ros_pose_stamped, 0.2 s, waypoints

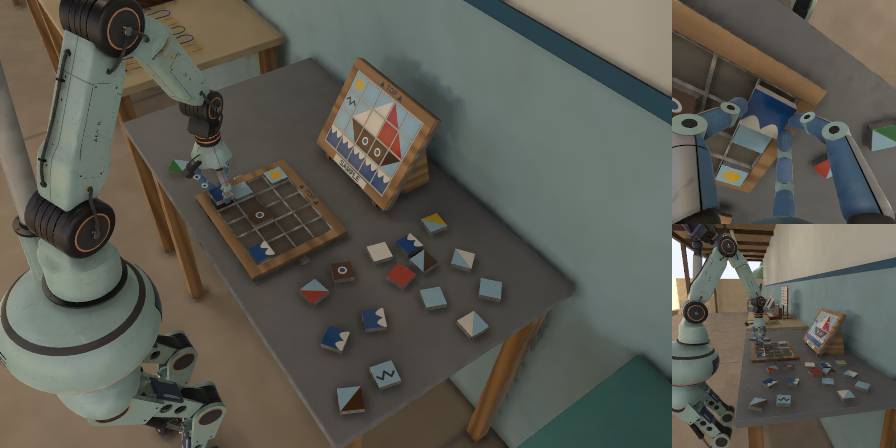R 314 153 49, 0 0 -100, 0 100 0, 37, tips 0 -52 146, 12 7 147, -11 7 147. Base. Camera -17 -893 1074, 37 56 -74, 84 -55 1
pose: {position: {x: 0.3144, y: 0.1526, z: 0.0494}, orientation: {x: -0.001, y: -1.000, z: 0.001, w: 0.001}}
gripper: {position: 0.0370}
thumb: {thumb_x: 0.0000, thumb_y: -0.0524, thumb_z: 0.1465}
index: {index_x: 0.0116, index_y: 0.0073, index_z: 0.1468}
middle: {middle_x: -0.0112, middle_y: 0.0074, middle_z: 0.1466}
base: {forward: 0.0000, left: 0.0000, turn_left: 0.000}

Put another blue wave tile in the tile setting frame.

pose: {position: {x: 0.3136, y: 0.1532, z: 0.0383}, orientation: {x: -0.001, y: -1.000, z: 0.001, w: 0.001}}
gripper: {position: 0.0220}
thumb: {thumb_x: 0.0000, thumb_y: -0.0444, thumb_z: 0.1458}
index: {index_x: 0.0088, index_y: 0.0027, index_z: 0.1447}
middle: {middle_x: -0.0078, middle_y: 0.0020, middle_z: 0.1442}
